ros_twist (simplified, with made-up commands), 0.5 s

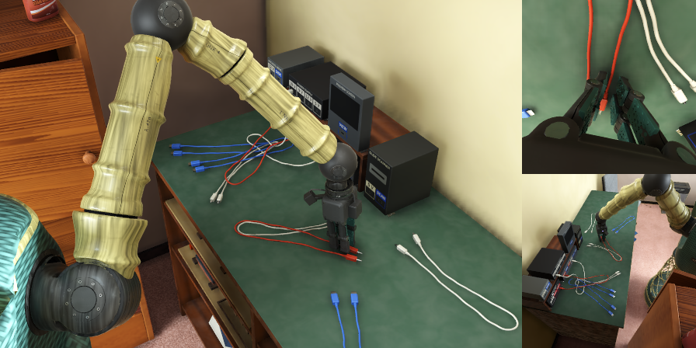R 449 -667 841, -5 -10 -99, 90 -45 0, 16. Base. Camera -583 -614 1862, 78 11 -62, 11 -99 -3

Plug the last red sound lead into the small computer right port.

twist: {linear: {x: 0.001, y: 0.000, z: 0.000}, angular: {x: 0.00, y: 0.00, z: 0.00}}
gripper: {position: 0.000}
cmd_vel: {linear: {x: 0.000, y: 0.000}, angular: {z: 0.000}}
